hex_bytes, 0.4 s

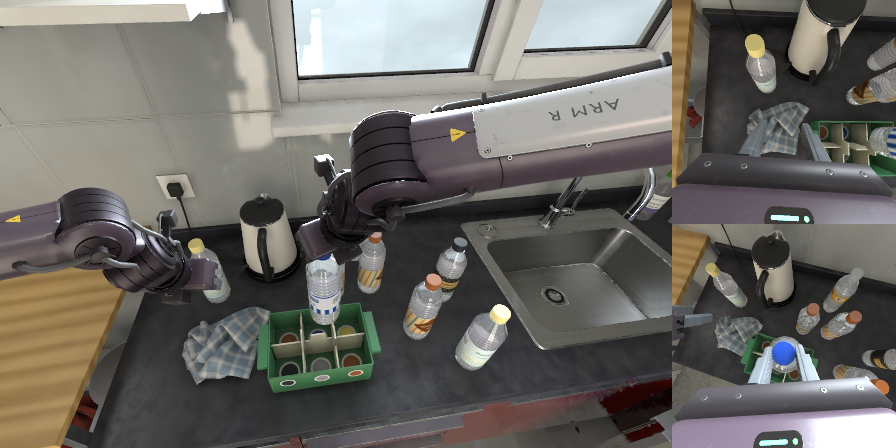R -21 397 352, -25 87 43, 86 0 50, 31. L -266 501 346, -2 90 43, 100 -1 7, 48. Base. Head 0 44. Camera 1531, 0 69 72, 100 0 0

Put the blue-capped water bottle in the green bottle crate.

8187378D584480C79CFF185C6EA7A27FE7E681D8FE800800800800800
